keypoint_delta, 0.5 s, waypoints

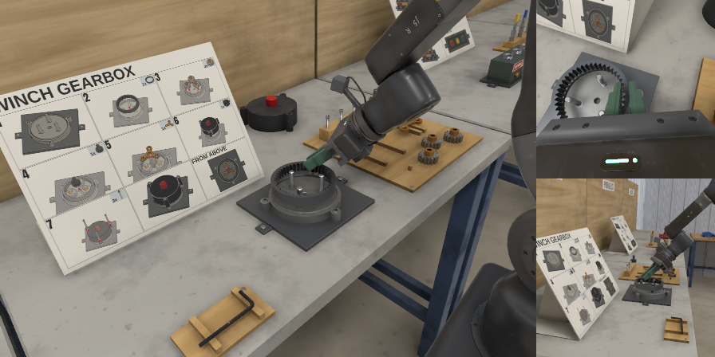R 62 408 676, -67 68 29, 39 0 92, 11. Camera 464, -3 55 84, 100 6 0

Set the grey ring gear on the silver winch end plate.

R501505500504499508496499488
